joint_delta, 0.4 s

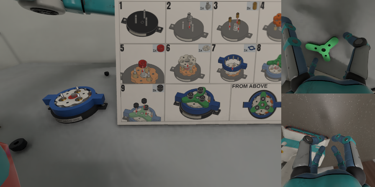R joints -12 51 -101 75 -41 -32 -24, -155 -412 451, -2 0 -100, -89 45 1, 30, tips 0 -22 123, 21 0 123, 0 22 123, -21 0 123. L joints 68 53 -64 75 -98 86 60, 551 319 848, -1 0 -100, 90 43 -1, 95, tips 0 55 123, 95 0 109, 0 -53 124, -95 0 109. Torso joints 410. Base. Head 34 34. Camera 150 50 1020, 68 47 -57, 56 -83 0

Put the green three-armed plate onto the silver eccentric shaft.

Rt500500500i500500500m500500501r500500500 L498499499500498497500499t500498500i501500499m500499500r499500499 B500500500 E500500
